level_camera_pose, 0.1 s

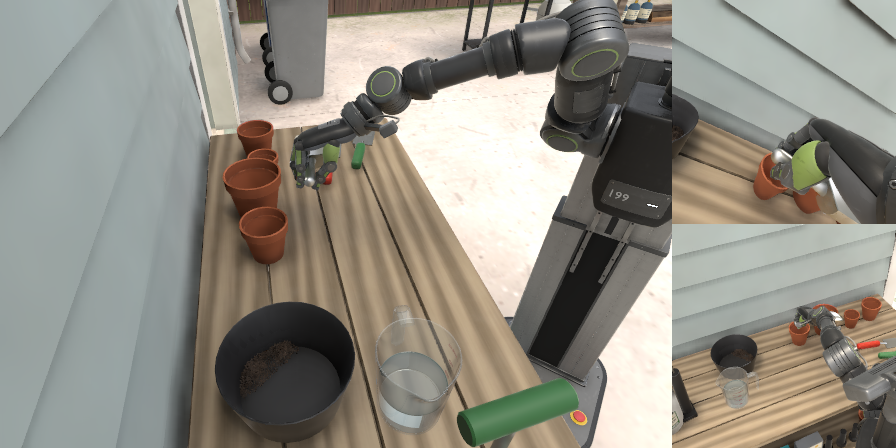R -59 460 664, -22 95 -24, -98 -22 5, 10, tips 17 36 113, 27 63 113, 6 60 113, -12 58 110, -29 62 100. Camera 1558, -1 65 76, 100 2 0
R485615416478595476402478505010t500500500i500500500m500500500r500500500l500500500

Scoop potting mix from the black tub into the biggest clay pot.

R491627414482598490402481495000t506529487i497485495m500499499r500498499l501497500
